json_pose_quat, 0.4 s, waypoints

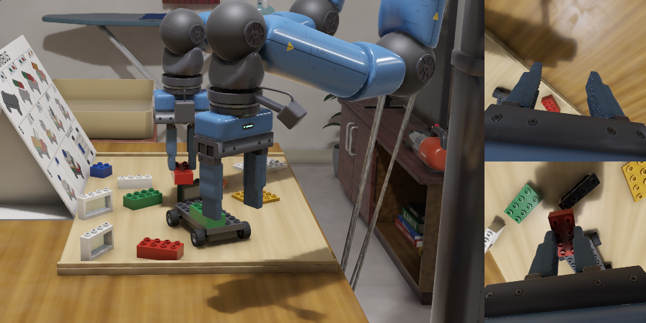R 440 69 101, 0 -1 -100, -99 -10 0, 24. L 376 415 143, 0 0 -100, 78 62 0, 62. Base. Camera 450 1410 482, -8 -96 -27, -100 8 2
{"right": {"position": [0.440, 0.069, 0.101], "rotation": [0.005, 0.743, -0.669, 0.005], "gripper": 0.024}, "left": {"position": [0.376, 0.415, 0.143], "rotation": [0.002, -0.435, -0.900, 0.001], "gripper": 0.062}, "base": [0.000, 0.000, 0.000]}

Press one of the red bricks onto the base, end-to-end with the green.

{"right": {"position": [0.428, 0.141, 0.103], "rotation": [0.004, 0.827, -0.562, 0.002], "gripper": 0.013}}
